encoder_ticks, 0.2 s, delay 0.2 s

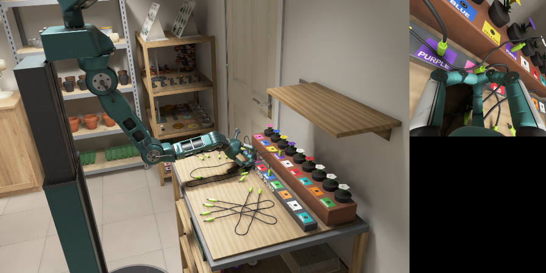R joints -2 18 78 37 -52 58, 671 40 52, 81 -17 -56, -8 -98 19, 0, tips 0 -9 136, 5 3 138, -6 3 138. Torso joints 734. Base. Camera 124 -1185 808, 23 87 -43, 96 -28 -5
2030,2248,2938,2474,1460,2712,0,0,-9,136,5,3,138,-6,3,138,734,0,0,2048

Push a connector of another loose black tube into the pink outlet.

2031,2245,2949,2470,1450,2722,0,0,0,129,-13,-7,123,10,-6,124,734,0,0,2048
